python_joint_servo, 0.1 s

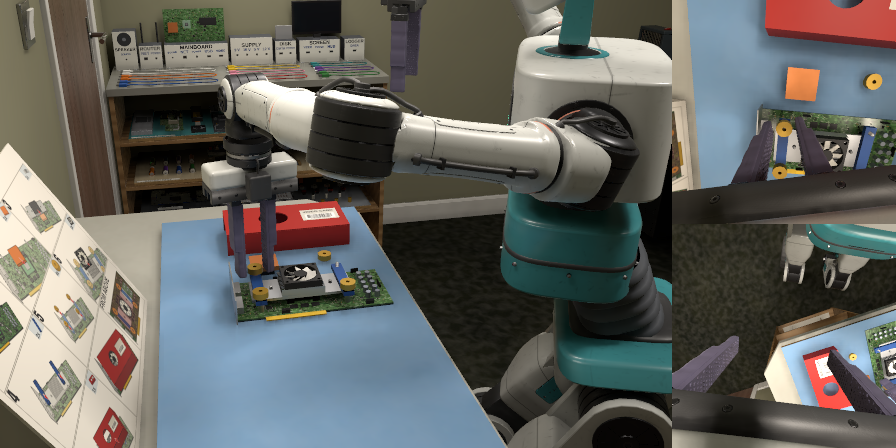R joints 145 38 -106 106 -44 98 -115, 339 -155 1126, 0 0 -100, 0 100 0, 128. L joints 107 40 -107 93 -77 84 2, 496 206 906, 0 0 -100, -75 -66 0, 32. Torso joints 298. Base. Camera 137 1061 1393, 24 -88 -41, -97 -26 0
right.servo_j([2.536, 0.662, -1.857, 1.849, -0.768, 1.705, -2.011])
right.gripper.move(0.128)
left.servo_j([1.872, 0.694, -1.860, 1.625, -1.348, 1.465, 0.038])
left.gripper.move(0.032)
torso.move(0.298)
base.move(0.000, 0.000, 0.000)

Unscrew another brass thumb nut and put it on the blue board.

left.servo_j([1.841, 0.701, -1.817, 1.625, -1.370, 1.488, -0.438])
